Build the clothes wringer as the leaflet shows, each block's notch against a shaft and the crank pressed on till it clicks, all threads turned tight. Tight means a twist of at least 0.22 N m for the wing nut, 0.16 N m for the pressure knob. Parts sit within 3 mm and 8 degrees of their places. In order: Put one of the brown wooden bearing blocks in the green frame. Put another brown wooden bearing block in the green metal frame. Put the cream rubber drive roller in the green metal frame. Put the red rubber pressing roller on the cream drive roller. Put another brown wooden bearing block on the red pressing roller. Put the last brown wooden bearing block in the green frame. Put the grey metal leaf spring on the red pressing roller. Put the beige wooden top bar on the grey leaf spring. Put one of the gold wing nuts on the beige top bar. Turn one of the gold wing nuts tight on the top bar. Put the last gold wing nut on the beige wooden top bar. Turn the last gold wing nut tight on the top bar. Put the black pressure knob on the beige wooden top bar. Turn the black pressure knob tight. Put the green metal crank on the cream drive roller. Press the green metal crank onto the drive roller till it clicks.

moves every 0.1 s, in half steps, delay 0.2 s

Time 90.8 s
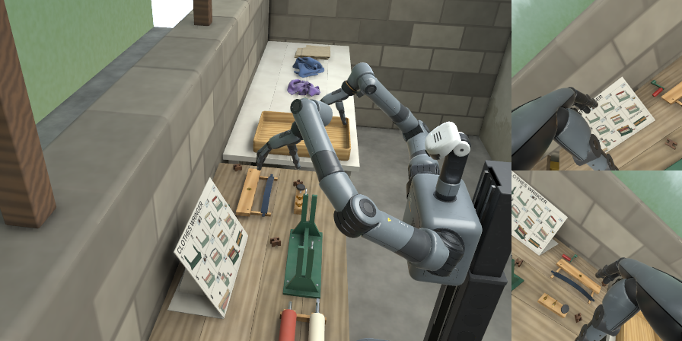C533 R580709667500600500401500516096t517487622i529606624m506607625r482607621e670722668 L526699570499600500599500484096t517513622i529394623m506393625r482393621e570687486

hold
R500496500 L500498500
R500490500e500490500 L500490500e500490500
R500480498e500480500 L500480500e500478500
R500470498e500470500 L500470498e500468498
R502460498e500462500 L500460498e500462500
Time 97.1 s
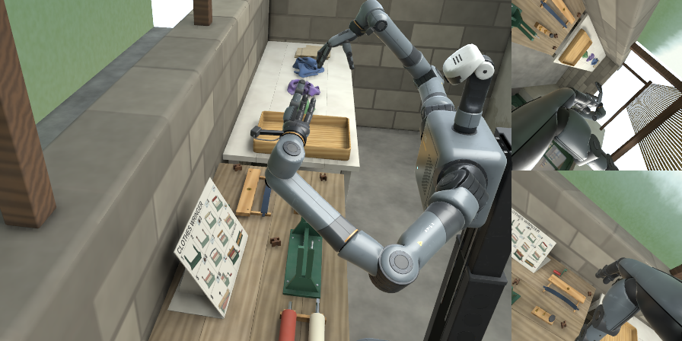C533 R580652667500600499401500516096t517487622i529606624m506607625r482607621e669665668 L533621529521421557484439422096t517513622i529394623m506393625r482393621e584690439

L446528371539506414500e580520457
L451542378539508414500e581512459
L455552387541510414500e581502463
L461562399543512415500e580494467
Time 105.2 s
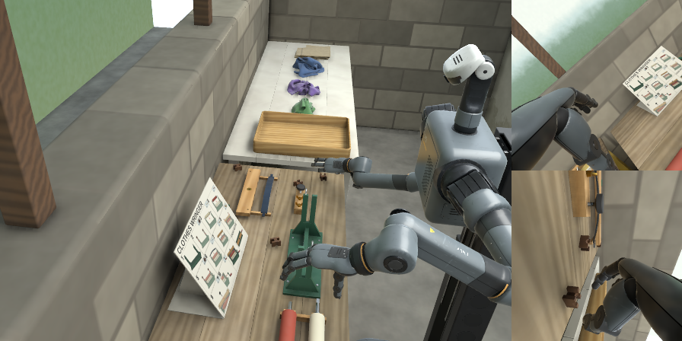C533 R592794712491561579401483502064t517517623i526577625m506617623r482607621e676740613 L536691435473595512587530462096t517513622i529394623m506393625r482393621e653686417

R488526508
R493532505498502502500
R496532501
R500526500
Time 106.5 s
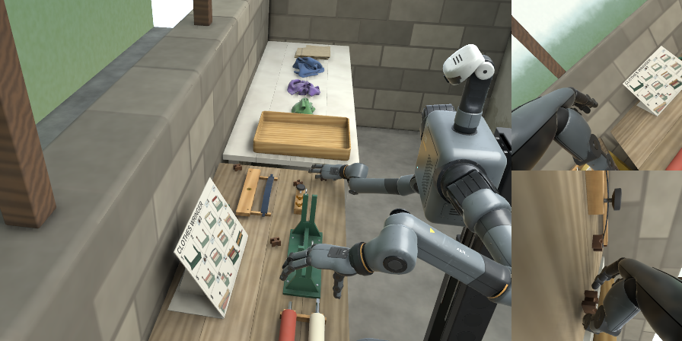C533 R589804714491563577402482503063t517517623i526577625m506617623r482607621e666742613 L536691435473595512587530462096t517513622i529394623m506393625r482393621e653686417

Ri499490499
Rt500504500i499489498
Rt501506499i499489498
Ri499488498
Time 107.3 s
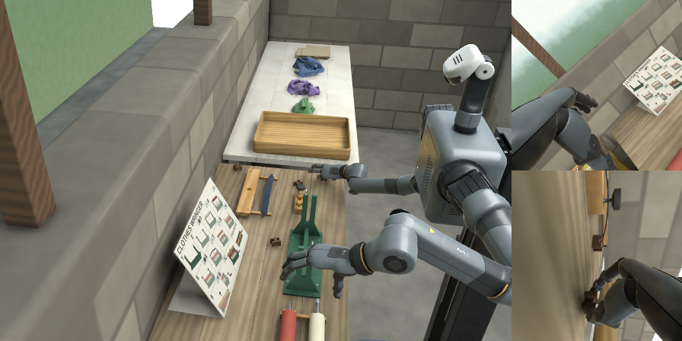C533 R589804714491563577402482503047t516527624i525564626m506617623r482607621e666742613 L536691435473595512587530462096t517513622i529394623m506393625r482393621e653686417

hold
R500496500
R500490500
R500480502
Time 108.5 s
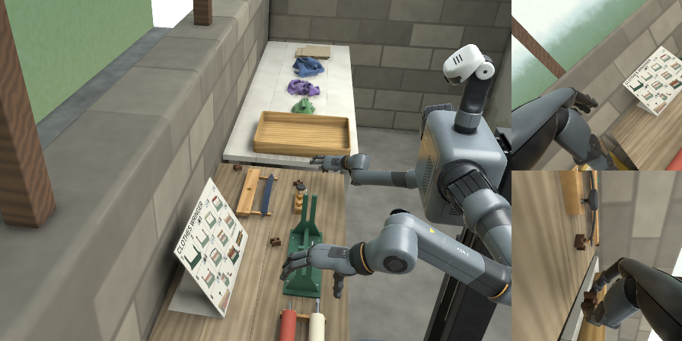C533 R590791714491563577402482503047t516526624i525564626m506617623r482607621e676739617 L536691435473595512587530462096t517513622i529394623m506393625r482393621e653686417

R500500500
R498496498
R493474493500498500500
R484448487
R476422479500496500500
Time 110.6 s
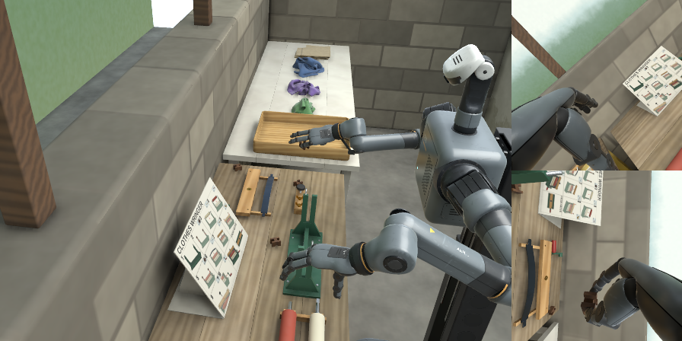C533 R557733663455561565412483455047t516526624i525564626m506617623r482607621e688712649 L536691435473595512587530462096t517513622i529394623m506393625r482393621e653686417

R469500398500468500500
R474500395500470502500
R478502394500472502500
R482502393500474500500
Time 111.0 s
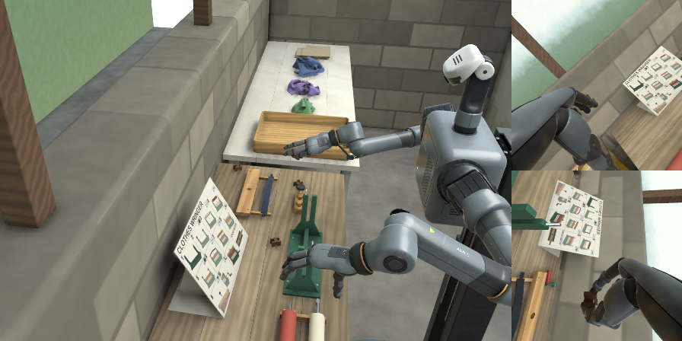C533 R549733640440561552426483435047t516526624i525564626m506617623r482607621e681711653 L536691435473595512587530462096t517513622i529394623m506393625r482393621e653686417

R486502393500474500500
R491504392498476500500
R493506391498478500500
R497508389500480500500
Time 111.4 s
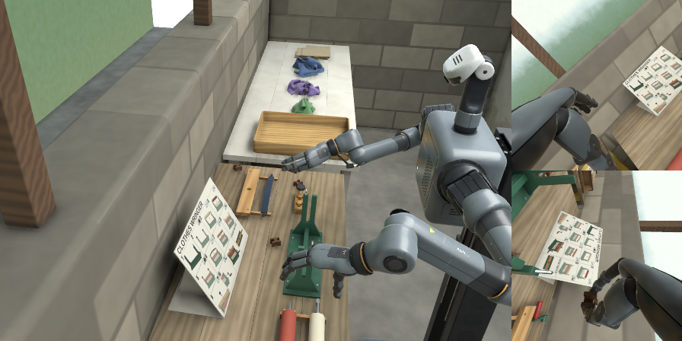C533 R545733617431560540440483422047t516526624i525564626m506617623r482607621e672714654 L536691435473595512587530462096t517513622i529394623m506393625r482393621e653686417

R501508390500482500500
R505510391500482500500
R507510391500484500500
R509510392498484500500
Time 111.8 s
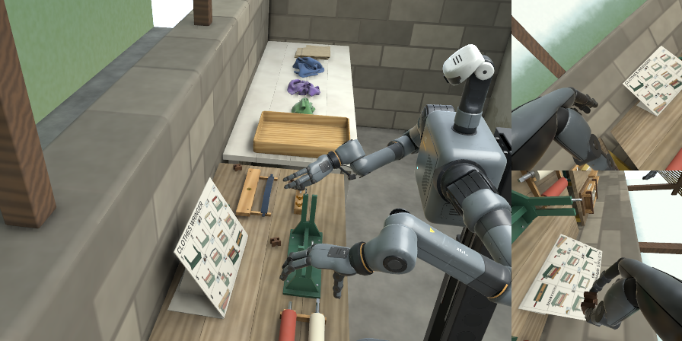C533 R544734592426560529452483414047t516526624i525564626m506617623r482607621e662721650 L536691435473595512587530462096t517513622i529394623m506393625r482393621e653686417

R511510390498484500500
R511512392500486500500
R511510392500486500500
R509510390500484500500
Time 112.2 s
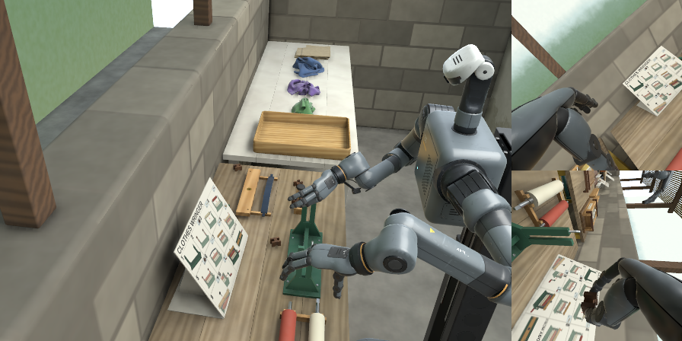C533 R546737568423560521462483409047t516526624i525564626m506617623r482607621e653730641 L536691435473595512587530462096t517513622i529394623m506393625r482393621e653686417

R511510394500484500500
R509508414498488500500
R506504440498492500500
R504502470
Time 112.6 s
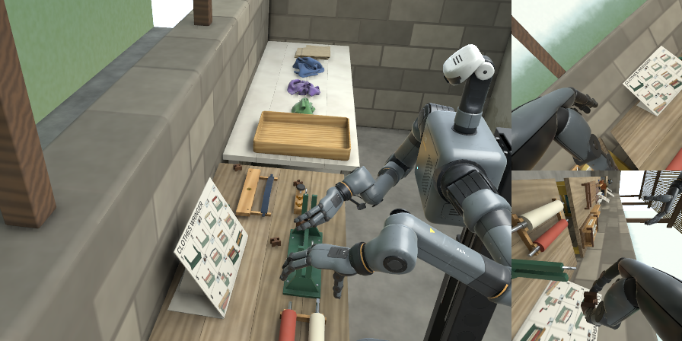C533 R548739545421560513472484405047t516526624i525564626m506617623r482607621e644737629 L536691435473595512587530462096t517513622i529394623m506393625r482393621e653686417

hold
R500500500
hold
R502500500
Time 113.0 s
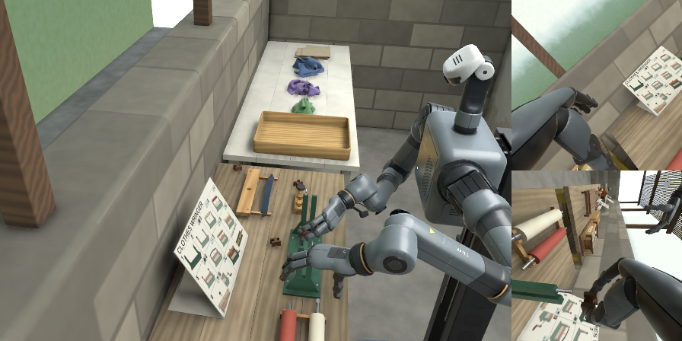C533 R549740536420560510476483404047t516526624i525564626m506617623r482607621e641738624 L536691435473595512587530462096t517513622i529394623m506393625r482393621e653686417

R507504497498498500500
R513510494496496497500
R513522496
R509530498498498498500
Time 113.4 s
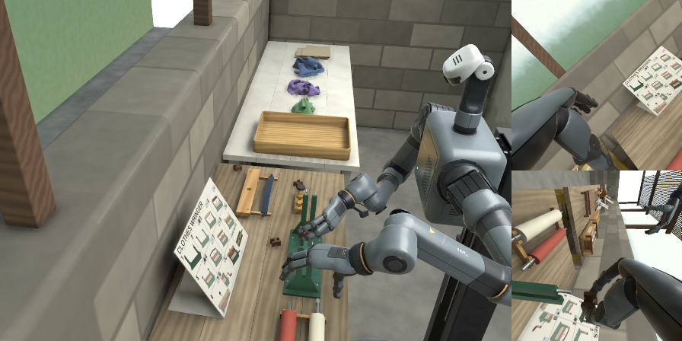C533 R549740536421560509476482404047t516526624i525564626m506617623r482607621e642738624 L536691435473595512587530462096t517513622i529394623m506393625r482393621e653686417

R504534499
R502536498
R500528498
R500520498
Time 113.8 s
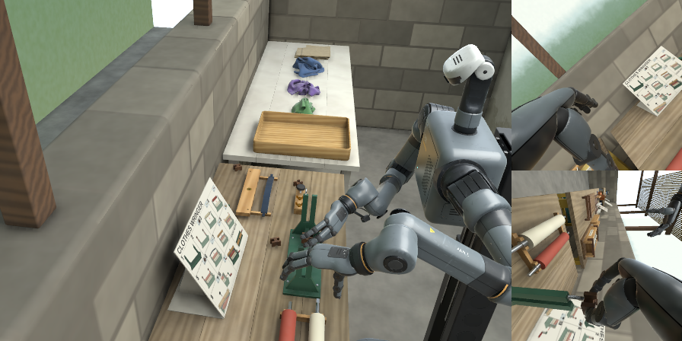C533 R551746535421562507477481404047t516526624i525564626m506617623r482607621e645739624 L536691435473595512587530462096t517513622i529394623m506393625r482393621e653686417

R502510500
hold
hold
hold
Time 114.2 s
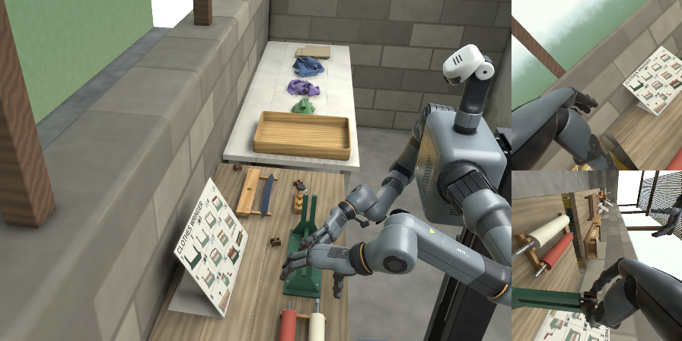C533 R551750535421562507477482404047t517526624i525564626m506617623r482607621e647739624 L536691435473595512587530462096t517513622i529394623m506393625r482393621e653686417

R499502504489502502500
R498504508481502502500
R501504506487502502500
R502502502
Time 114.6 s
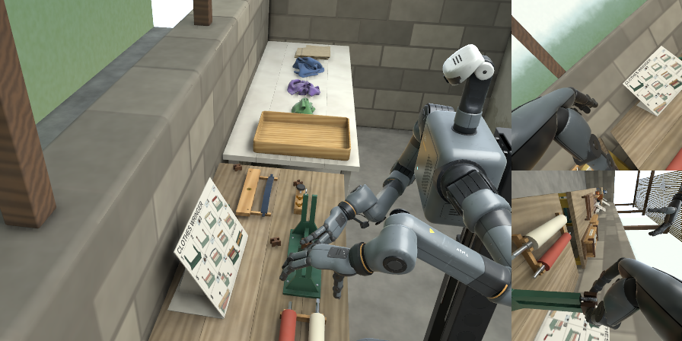C533 R551751535421561504477476406047t517526624i525564626m506617623r482607621e649739623 L536691435473595512587530462096t517513622i529394623m506393625r482393621e653686417

R500502500
R498502500
hold
R500500500
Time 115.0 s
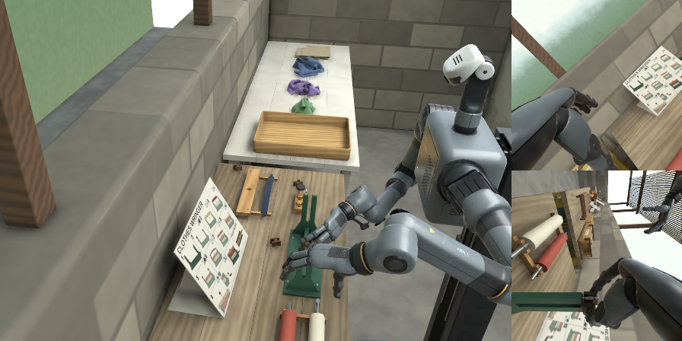C533 R551751536421561503476473407047t517526624i525564626m506617623r482607621e652740623 L536691435473595512587530462096t517513622i529394623m506393625r482393621e653686417

R500500498
hold
R500500498502500500500
R500502498506500499500
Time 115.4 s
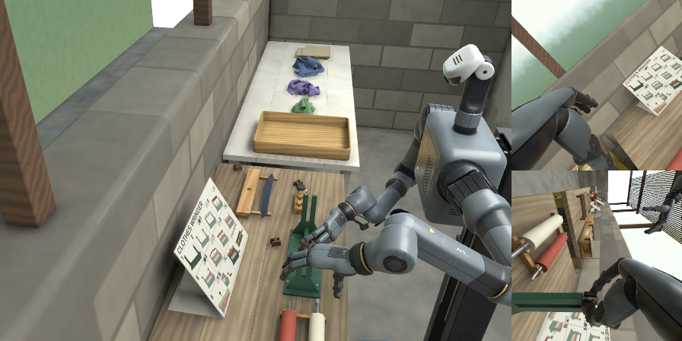C533 R551751536421561503476473407047t516526624i525563626m506617623r482607621e652740623 L536691435473595512587530462096t517513622i529394623m506393625r482393621e653686417

R499502496509500498500
R498502498509500498500
R500504498509500498500
R500506500506500499500
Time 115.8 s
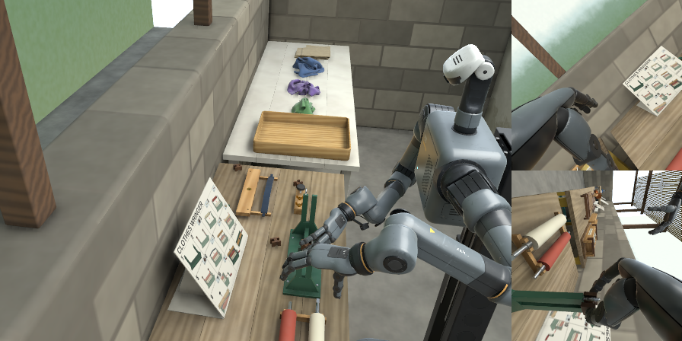C533 R551752535421561506476478406048t516526624i525563626m506617623r482607621e650740622 L536691435473595512587530462096t517513622i529394623m506393625r482393621e653686417

hold
hold
hold
R502504500
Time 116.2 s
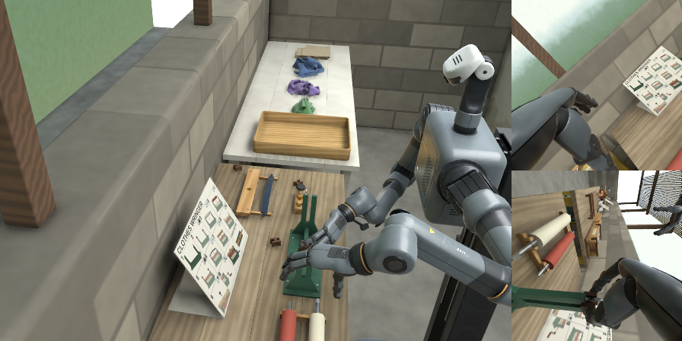C533 R551753535422562508476481405048t516526624i525563626m506617623r482607621e648740622 L536691435473595512587530462096t517513622i529394623m506393625r482393621e653686417

R502512500
R502524498
R500534498
R500542498
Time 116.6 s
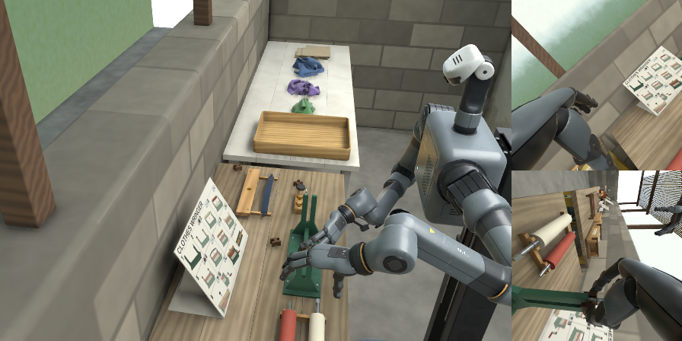C533 R551755535422562508476481405048t516526624i525563626m506617623r482607621e649740622 L536691435473595512587530462096t517513622i529394623m506393625r482393621e653686417

R502546498
R502550498500498500500
R502550498
R502550498
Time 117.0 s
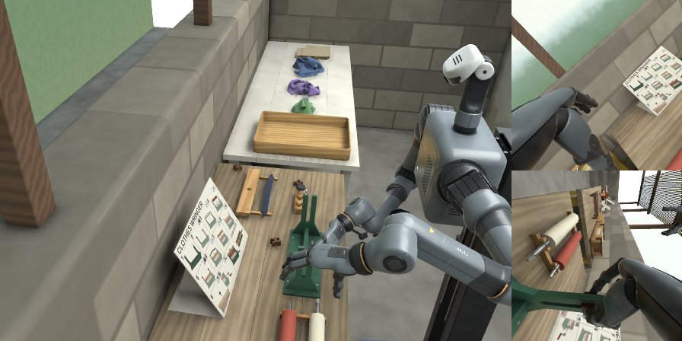C533 R551764535422562508476481405048t516526624i525563626m506617623r482607621e653741620 L536691435473595512587530462096t517513622i529394623m506393625r482393621e653686417

R503550496
R505550497
R505548497
R503540496
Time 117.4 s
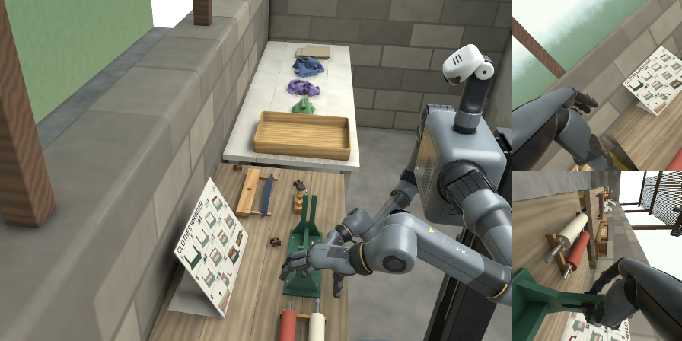C533 R551775535422562508476481405048t516525624i525563626m506617623r482607621e656742616 L536691435473595512587530462096t517513622i529394623m506393625r482393621e653686417

R503530496
R505520497
R505512497
hold
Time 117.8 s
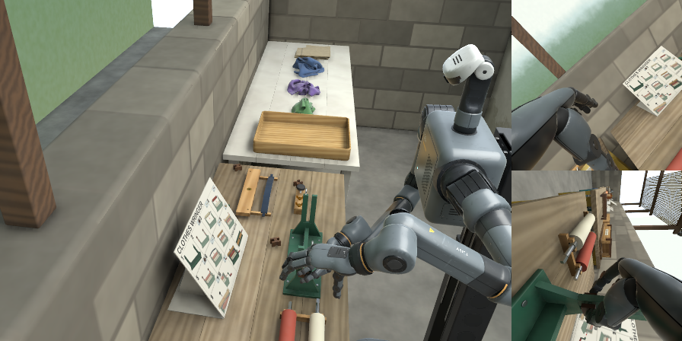C533 R551783535421561508476481405048t516525624i525562626m506617623r482607621e660743611 L536691435473595512587530462096t517513622i529394623m506393625r482393621e653686417

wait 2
Rt504488499i501509500
Rt507487499i501508500
Rt508488499i501508499
Rt501494499i501510499
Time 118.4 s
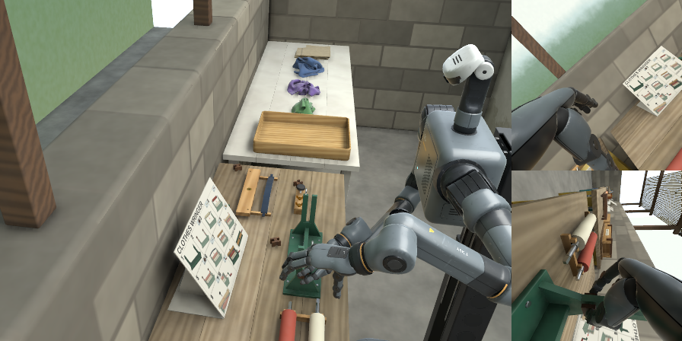C533 R551784535421561508476481405050t516523624i525563626m506617623r482607621e661743609 L536691435473595512587530462096t517513622i529394623m506393625r482393621e653686417

Rt496499499
Rt494500500
hold
hold
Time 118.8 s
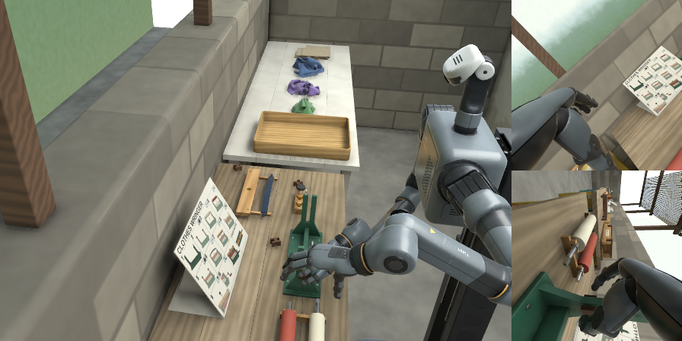C533 R551784534422562508476481405067t520512623i526575625m506617623r482607621e661743609 L537691435473595512587530462096t517513622i529394623m506393625r482393621e653686417

hold
R502488500
R504472503
R503446505
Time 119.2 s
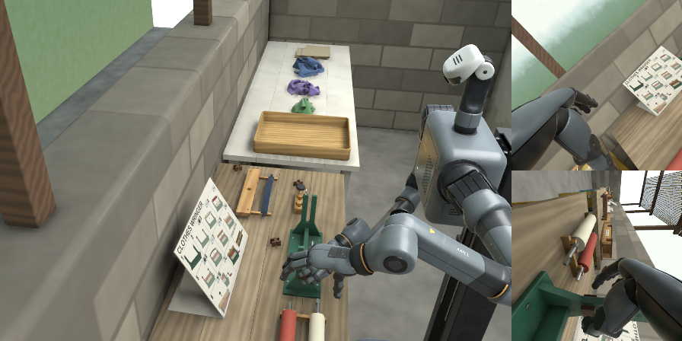C533 R551784534422562508476481405068t517512623i526577625m506617623r482607621e661743609 L536691435473595512587530462096t517513622i529394623m506393625r482393621e653686417

R502420502
R500406502502502500500
R500402502
R500402502
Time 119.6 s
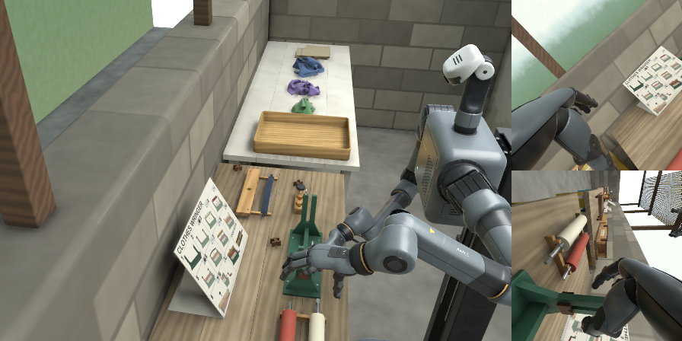C533 R552770535421561508476481405068t517512623i526577625m506617623r482607621e657742617 L536691435473595512587530462096t517513622i529394623m506393625r482393621e653686417

R498404502
R498422502
R500444502
R500470502
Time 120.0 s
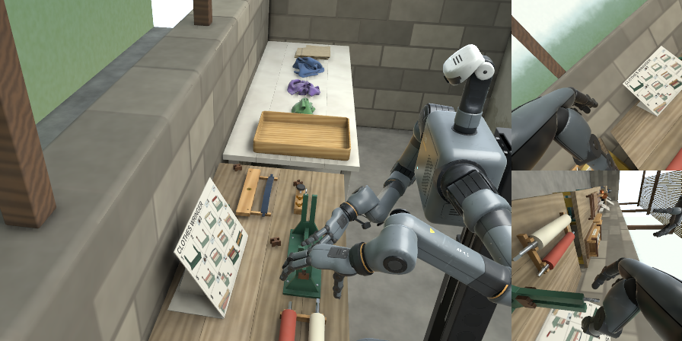C533 R552749535421561508476482405068t516512623i526577625m506617623r482607621e649740623 L536691435473595512587530462096t517513622i529394623m506393625r482393621e653686417

R500490500
hold
hold
hold
Rt500498500i501504501m500493502r500499500
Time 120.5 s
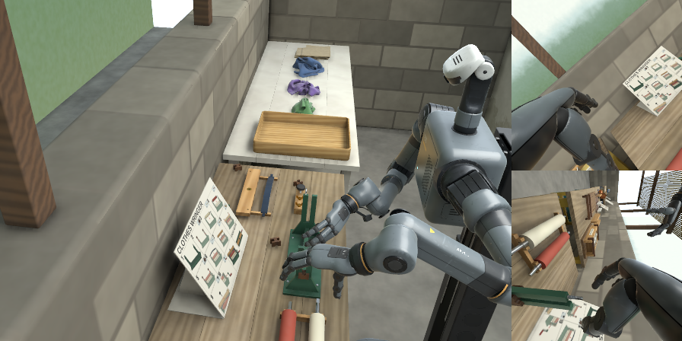C533 R553744535422561508476482405068t516512623i526577625m506617623r482607621e646739624 L536691435473595512587530462096t517513622i529394623m506393625r482393621e653686417

Rt500490501i501513502m500465500r502480501
Rt500481500i502520500m500439481r504448488
Rt500478498i502521498m500438455r505437459
Ri502516497m500463457r503457448
Rr501484460
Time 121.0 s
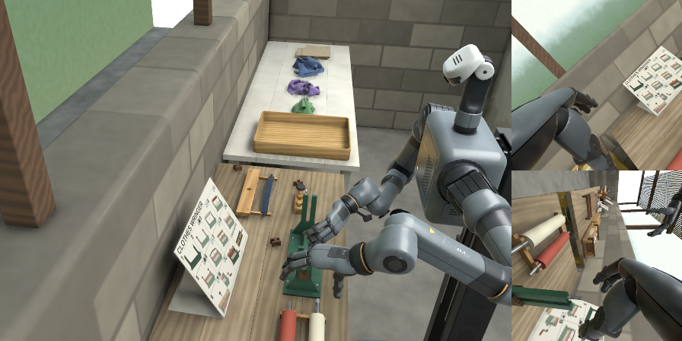C533 R552744535422561508476482405065t516499624i528593626m506568615r485569617e646739624 L536691435473595512587530462096t517513622i529394623m506393625r482393621e653686417

Rm500497493
Rm500499495r500500494
hold
Rt501499500
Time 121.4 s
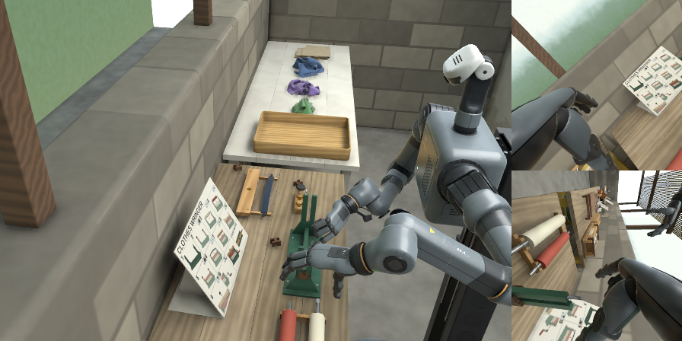C533 R552744535422561508476482405070t516488622i529605624m506544579r487540569e646739624 L536691435473595512587530462096t517513622i529394623m506393625r482393621e653686417

hold
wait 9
R492484509499508496500t500511502i499492501
R486468520498516491500t500516502i499486501
R480456531496522487500t500518502i499485501
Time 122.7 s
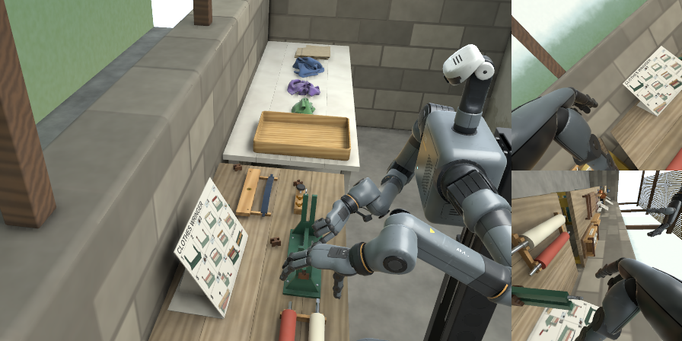C533 R552744535422561508476482405071t517487622i529605624m506544575r487540567e646739624 L536691435473595512587530462096t517513622i529394623m506393625r482393621e653686417

R476452538495526485500t500513500i499487500
R479456545495528483500t500513500i499487500
R482466551495528483500t500507500i499487500
R484476558493528484500t500507500i500494500
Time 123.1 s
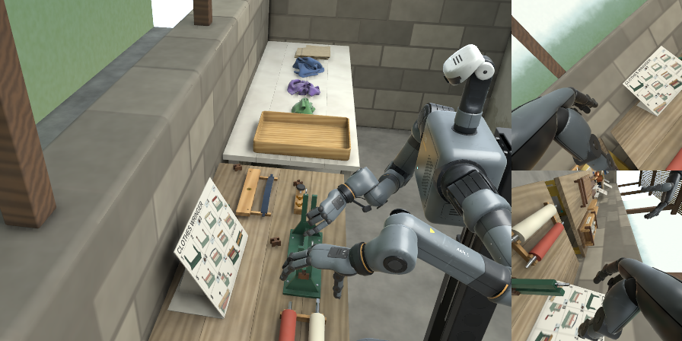C533 R549736542429569517461482410045t517505624i527589625m506544575r487540567e641740620 L536691435473595512587530462096t517513622i529394623m506393625r482393621e653686417

R488482563493528484500i500495500
R491490567493528484500t500502500
R490494571491530484500t500502500
R492500574491530486500t500499500
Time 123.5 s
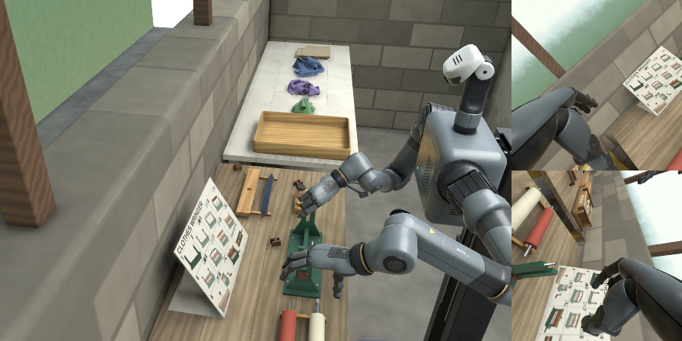C533 R546731554443578527441485421030t517514624i526578625m506544575r487540567e639740617 L536691435473595512587530462096t517513622i529394623m506393625r482393621e653686417

R494504574491528486500t500504499i500494499m500500499r500500499
R495506578490528488500t499502500i500499500r500500499
R496508581488528487500t500505500i500496500
R498512583488528487500t499500501i500503501r500500501
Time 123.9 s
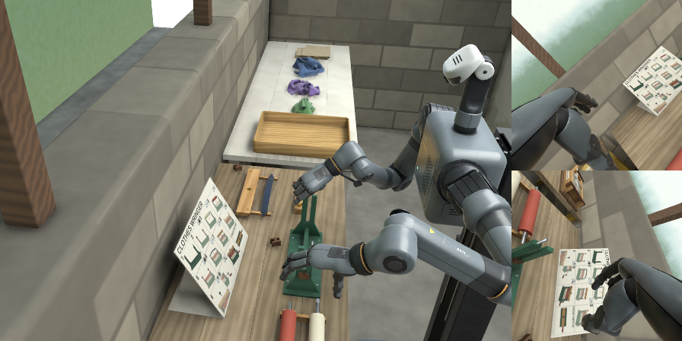C533 R545731570459586531424487436027t517515624i526575625m506544575r487540567e641741616 L536691435473595512587530462096t517513622i529394623m506393625r482393621e653686417

R500516584488528487500r500500501
R499518586488528489500t500499500m500500501
R499520587485528491500
R499522587485528491500
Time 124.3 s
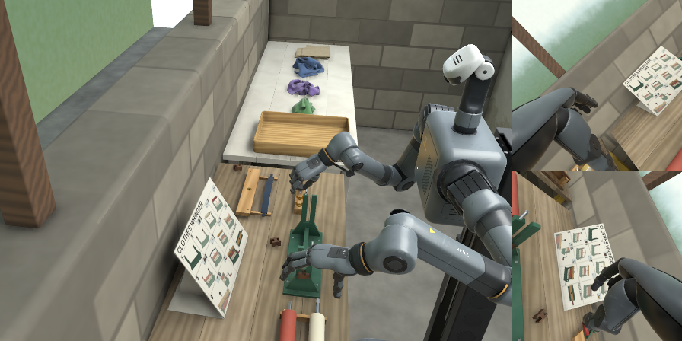C533 R545734588474592530412490454025t517517624i526574625m506544574r487540567e644741617 L536691435473595512587530462096t517513622i529394623m506393625r482393621e653686417

R501522588485528491500
R501522590485530493500
R501522590485530493500
R503522590485528495500
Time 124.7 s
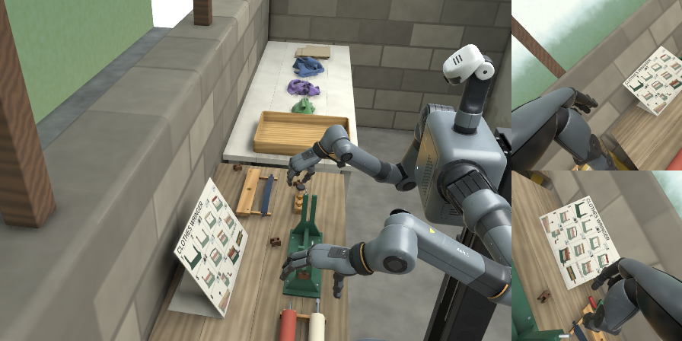C533 R545739607486596523404492475025t517518624i526575625m506544575r487540567e648741618 L536691435473595512587530462096t517513622i529394623m506393625r482393621e653686417

R503522590485528495500
R503522588485528495500
R503522588484528497500
R503524588486528499500
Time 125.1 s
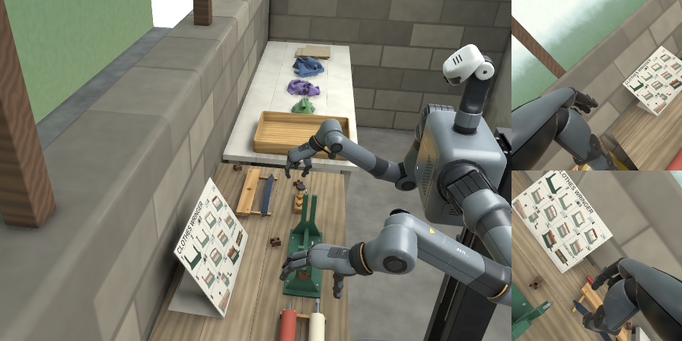C533 R545744626495599513400495497025t517518624i526575625m506544575r487540567e649741618 L536691435473595512587530462096t517513622i529394623m506393625r482393621e653686417

R503526588486528499500
R505526587484528501500
R508528585484530501500
R508530581484530501500
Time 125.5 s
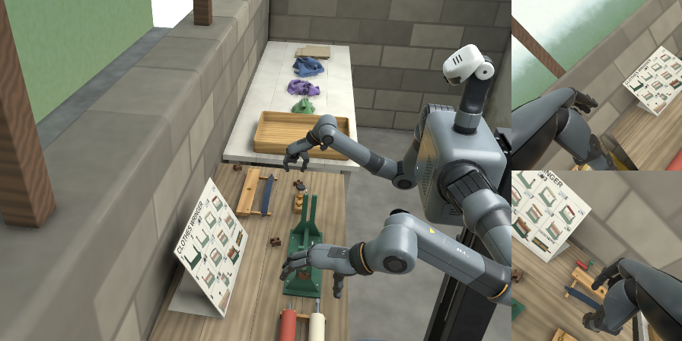C533 R546749645498600501402498518025t517518624i526575625m506544575r487540567e648741620 L536691435473595512587530462096t517513622i529394623m506393625r482393621e653686417

R509532579485528503500e489498502
R511534580485528503500e489498502
R514536576485528505500
R514538574487528506500
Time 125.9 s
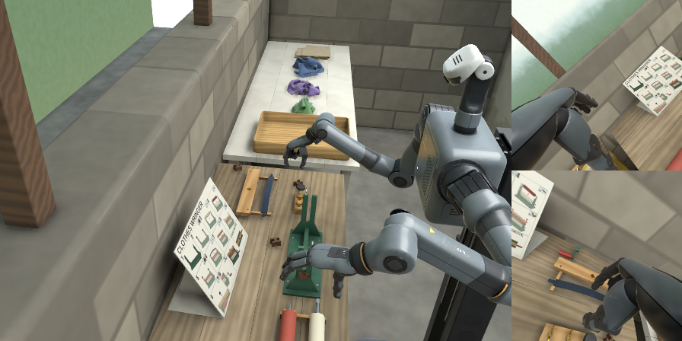C533 R548756662496599488408501539025t517518624i526575625m506544575r487540567e646740621 L536691435473595512587530462096t517513622i529394623m506393625r482393621e653686417

R517544571487528506500
R518546565486530507500
R521550561486530507500
R524556556486528507500
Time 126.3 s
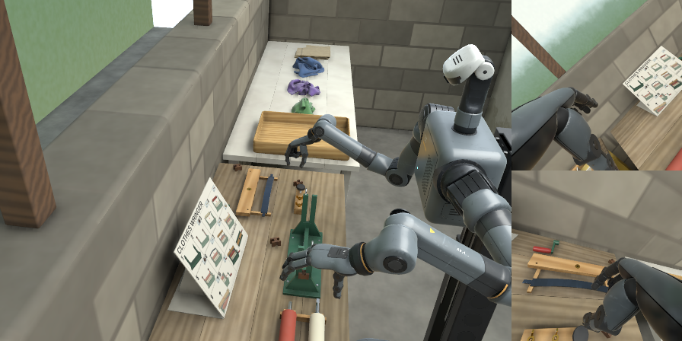C533 R550764678489597478418504557025t517518624i526575625m506544575r487540567e644739623 L536691435473595512587530462096t517513622i529394623m506393625r482393621e653686417

R527562550488528510500
R530568543488530510500
R535570540490528510500
R535572538490528510500
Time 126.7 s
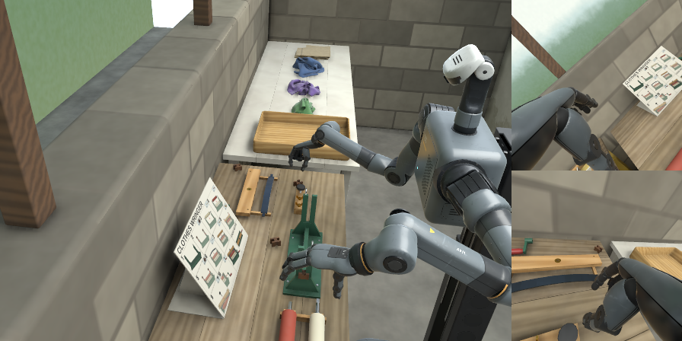C533 R554776690478593470432507573025t517518624i526575625m506544575r487540567e644739623 L536691435473595512587530462096t517513622i529394623m506393625r482393621e653686417

R533570537490528510500
R525558529492524511500
R518540522496516507500
R510522510499508504500
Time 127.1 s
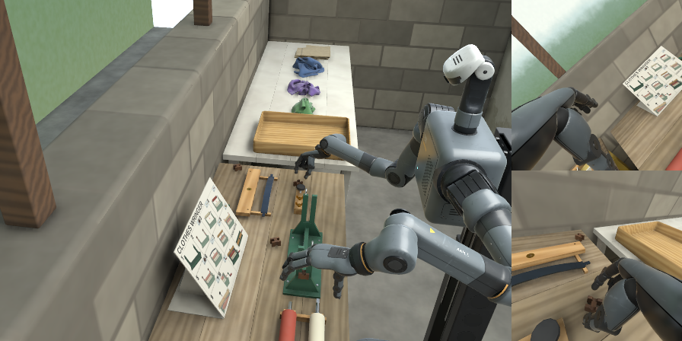C533 R561792699464588468448510585025t517517624i526575625m506544575r487540567e644739622 L536691435473595512587530462096t517513622i529394623m506393625r482393621e653686417

hold
hold
R500498500
R498500502
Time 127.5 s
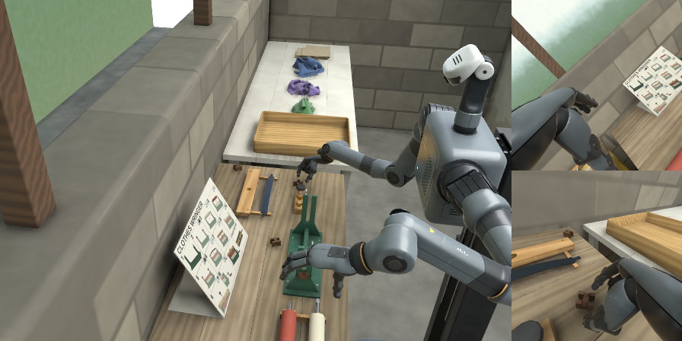C533 R563797702459586469454510588025t517517624i526575625m506544575r487540567e644739622 L536691435473595512587530462096t517513622i529394623m506393625r482393621e653686417

R493508505
R486518507502502500500
R487526506
R489528504
